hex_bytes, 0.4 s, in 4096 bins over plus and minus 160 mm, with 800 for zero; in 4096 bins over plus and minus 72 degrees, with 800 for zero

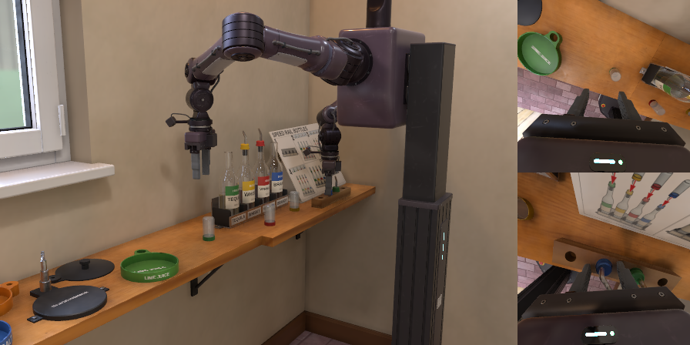R 267 447 1917, 0 100 0, 20 0 98, 48. L -164 283 1435, 0 100 0, 31 0 95, 54. Base. Camera 496, 0 19 98, 100 0 0

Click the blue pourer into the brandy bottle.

7FE8087FB7FF7FB800FFF800800800800800800833800800800
